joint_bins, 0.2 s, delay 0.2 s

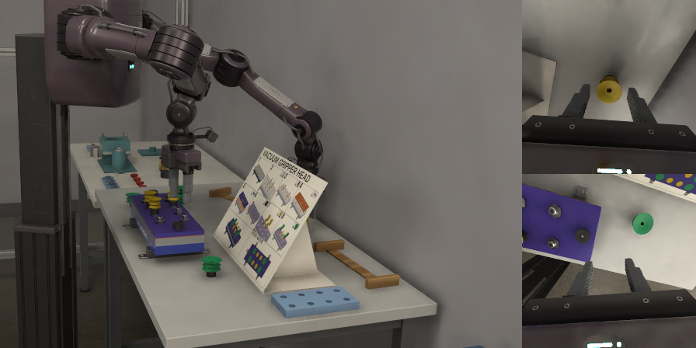R joints 87 36 -113 131 -73 -18 137, 287 -118 193, 0 0 -100, 71 -70 0, 47. L joints 72 16 -119 36 -55 15 -111, 596 251 48, 0 0 -100, 76 65 0, 56. Torso joints 930. Base. Camera 604 -1702 640, -7 97 -23, 100 8 4

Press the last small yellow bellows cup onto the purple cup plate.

128 128 128 128 128 128 128 109 127 127 128 127 128 129 128 129 128 128 128 128
